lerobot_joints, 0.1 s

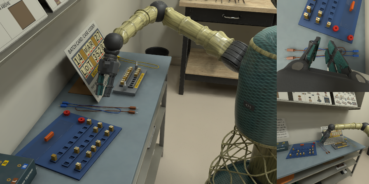R joints 137 74 48 113 103 57 -2, 716 -397 107, 42 31 -85, 59 -81 0, 26. Torso joints 450. Base. Camera 1294 830 939, -45 -72 -52, -85 53 1
{"j1.pos": 136.8, "j2.pos": 73.7, "j3.pos": 48.2, "j4.pos": 113.4, "j5.pos": 103.2, "j6.pos": 57.4, "j7.pos": -1.7, "grip.pos": 23, "t1.pos": 450.0, "forward.pos": 0.0, "left.pos": 0.0, "turn_left.pos": 0.0}

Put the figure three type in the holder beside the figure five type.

{"j1.pos": 133.7, "j2.pos": 66.8, "j3.pos": 48.4, "j4.pos": 109.5, "j5.pos": 103.4, "j6.pos": 52.4, "j7.pos": 2.1, "grip.pos": 23, "t1.pos": 450.0, "forward.pos": 0.0, "left.pos": 0.3, "turn_left.pos": 0.0}
